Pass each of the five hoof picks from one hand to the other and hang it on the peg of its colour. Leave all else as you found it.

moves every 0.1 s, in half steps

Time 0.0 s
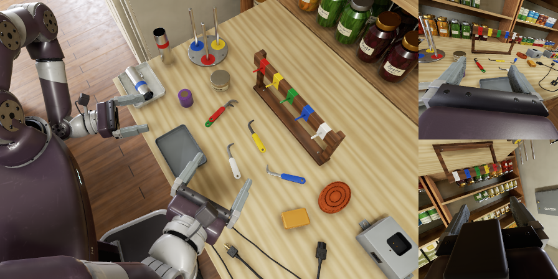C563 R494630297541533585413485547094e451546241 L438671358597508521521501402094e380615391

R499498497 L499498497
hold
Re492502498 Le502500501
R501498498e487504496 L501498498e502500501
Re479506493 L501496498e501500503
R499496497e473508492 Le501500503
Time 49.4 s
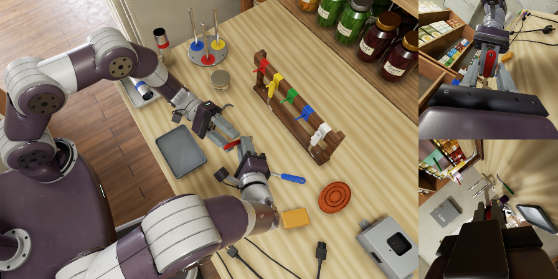C563 R506678335489533594464587465017e480600263 L501675332570499429465587465040e436612357

L507498490
L502498494
L499498496500500500460
hold
L498498499
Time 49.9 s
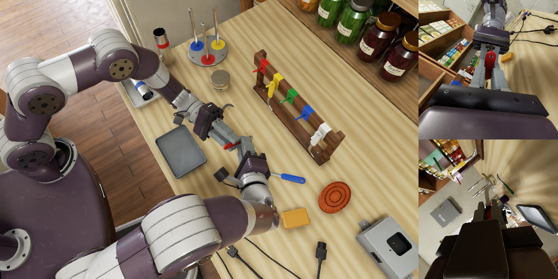C563 R506678335489533594464587465017e480600263 L501675331570499429465587465018e437612356

hold
R498498499500500500518
hold
hold
hold
R499496496
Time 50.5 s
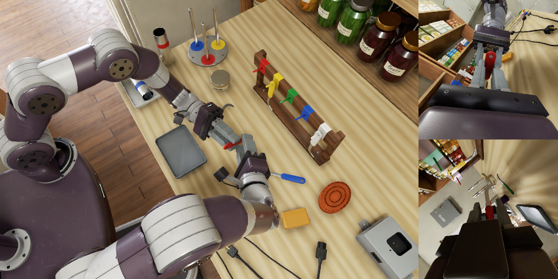C563 R506678335489533594464587465035e480600263 L501675331570499429465587465018e437612356

R500494487
R501490477 L499498502497498501500
R502488467 L501496511493488502500
R503486463 L503494524486478504500
R501488471 L504492539478468510500
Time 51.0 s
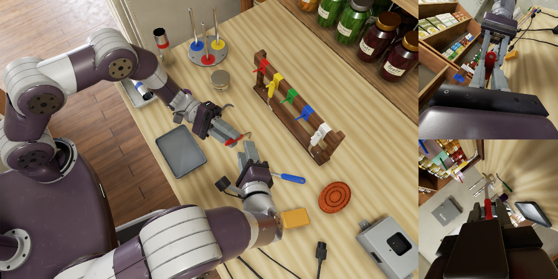C563 R507676328489533594464587465035e481598259 L502674335578496437467583455018e437612357

R499492483 L505492552471458512500
L505492558469452511500
L504492560469450513500
L505492563467450513500
L503494562467450513500
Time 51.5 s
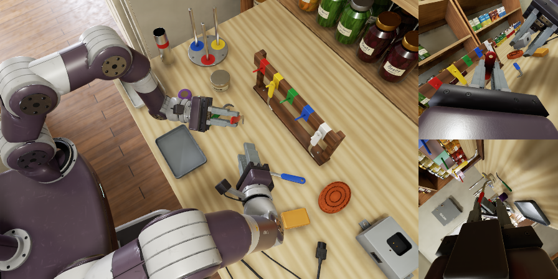C563 R507675327489533594464587465035e481597258 L504673351597494477486561422018e435609356

L502496561467450513500
L500496561468448515500
L500496561468448515500
L498496560467450513500
L495496561467450513500
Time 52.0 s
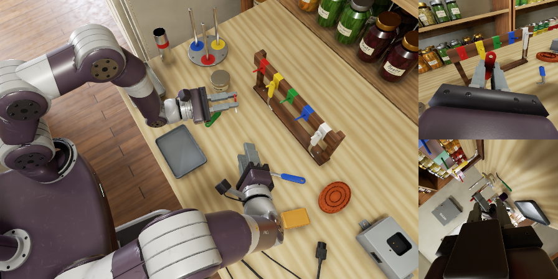C563 R507675327489533594464587465035e481597258 L504673368597507523519535408018e435602348

L496498560469450513500
L500500554471454512500
L505502550475460511500
L515506540482472509500
L524508531490484505500
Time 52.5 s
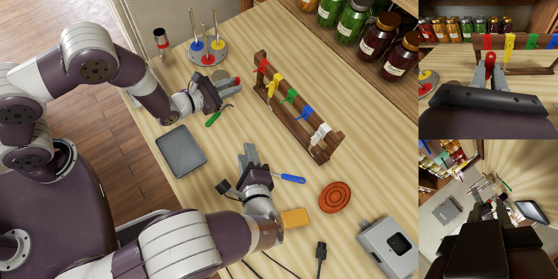C563 R507675327489533594464587465035e481597258 L506674381583523550547519414018e436595342

L523508520
L517506512
L509500505
hold
hold
hold
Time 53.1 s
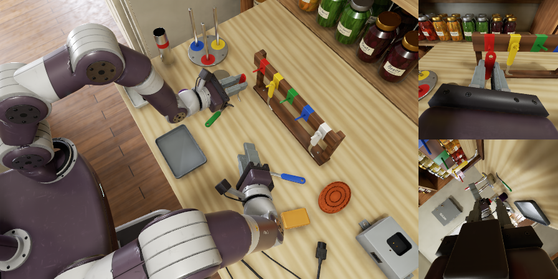C563 R507675327489533594464587465035e481597258 L509675383583524551548518414018e438597343

hold
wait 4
L505498504
L512500510
L519500514
L522502517
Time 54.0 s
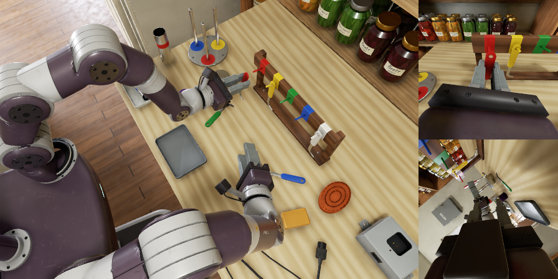C563 R507675327489533594464587465035e481597258 L512676385583524551548518414018e439598344

L520502515
L515500511
L512500508
L514500509
L518502510
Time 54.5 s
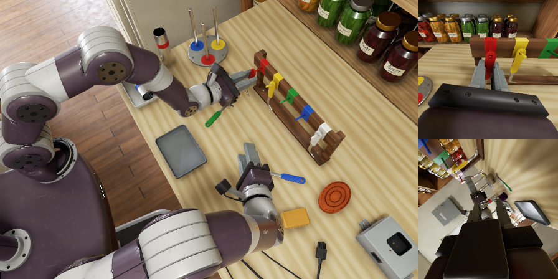C563 R507675327489533594464587465035e481597258 L517677389583524551548518414018e440601346

L519502512
L516502509
L511500506
L506498502
hold
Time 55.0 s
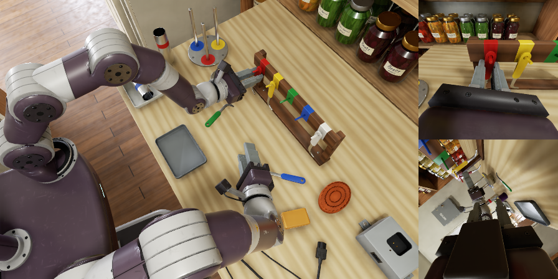C563 R507675327489533594464587465035e481597258 L521678391583524551548518414018e442603347

hold
L498498499500500500528
hold
hold
hold
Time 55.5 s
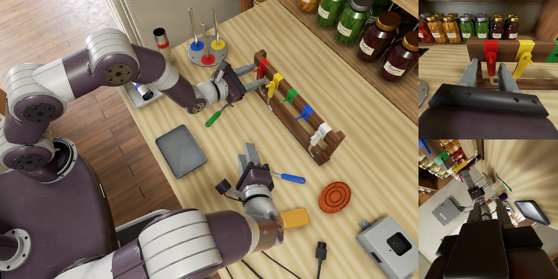C563 R507675327489533594464587465035e481597258 L521678392583524551548518414046e442603347

R496498501498498499500 L497496497
R484496505494496492500 L490494493
R467490511491492481500 L479492487
R444486518484488465500 L462484482503500499500
R430482524478484457500 L452478479505502497500
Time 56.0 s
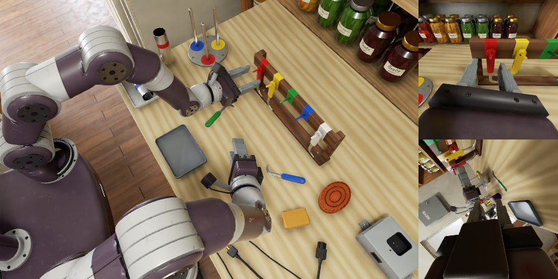C563 R499673330489543589483588455035e475591260 L516676388583523551548519414046e440600346

R451486516482488469500 L464482487
R482492505 L487492496
hold
R503500499
L499498497
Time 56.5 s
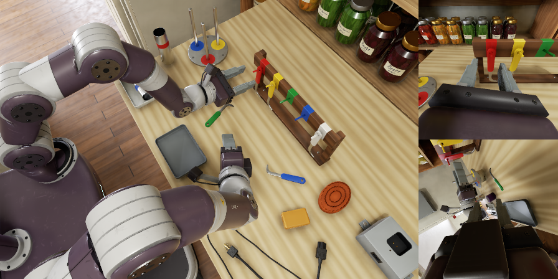C563 R495672332490549586493586450035e469585262 L513674387583522551547520414046e438598345

hold
R486496504499498491500 L486488498505502497494
R462492520489490467500 L460464494514508494500
R442490538480484445500 L432442491524512491500
R438492552479484433500 L413424496531516487500
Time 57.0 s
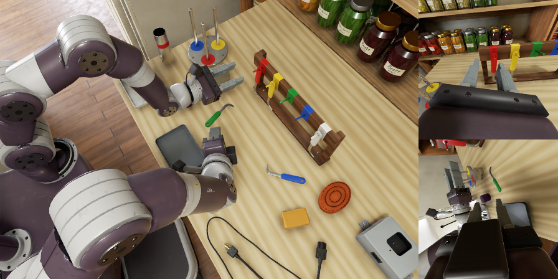C563 R487671338499558581521579443035e461580265 L503666386587512548543528414040e433594346

R450500560481486429500 L410418499538520487500
R468512568482486429500 L415416498538520485500
R483522574481488435500 L420418496538520485500
R493528569476490448500 L426428495534518486500
R498528565473492458500 L430434495531516487500
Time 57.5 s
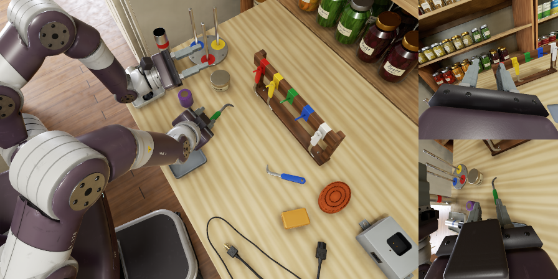C563 R481676356526566570564543436035e446581279 L481646386594489532533551421040e416586353

R503532562467492464500 L435436494529516488500
R508538561457490470500 L439440495527516488500
R512544556455492477500e490552564 L451454495522512490500
R512554554455492484500e496570566 L472472495514506494500
R508574553457490489500e500590567 L489486494508504496500
